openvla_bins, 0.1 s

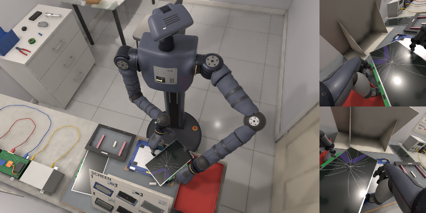R -1 273 1268, 26 67 69, -78 57 -26, 36, tips 12 12 124, 13 83 125, 6 43 75, -10 40 66, -20 35 60. L 109 385 1188, -10 31 95, 77 -57 27, 37, tips 12 -11 124, 13 -83 125, 6 -43 74, -10 -40 66, -20 -35 61. Base. Camera 1283, -8 -52 -85

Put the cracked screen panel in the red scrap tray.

138 137 120 128 122 118 97 128 128 128 128 128 128 128 128 128 128 128 128 128 128 128 143 133 123 127 122 119 97 128 128 128 128 128 128 128 128 128 128 128 128 128 128 128 128 128 128
